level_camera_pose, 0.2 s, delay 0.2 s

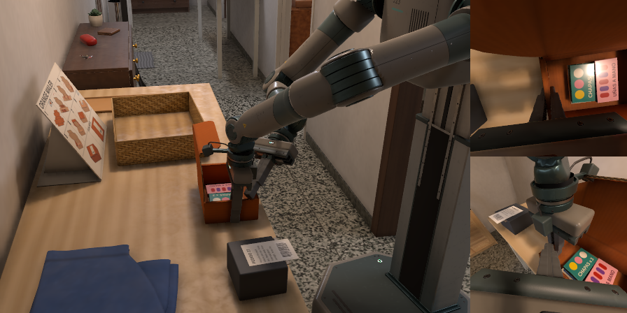R 42 709 1181, -47 56 -69, -75 15 64, 0. L 1 772 1164, -8 100 -1, -16 -1 99, 9. Base. Camera 788, 0 45 89, 100 0 0
R511677545453556431425515564000 L500693541492600499484499599009 B500500500

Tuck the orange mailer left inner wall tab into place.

R511679545454558433425515564000 L500693541493600499484500599028
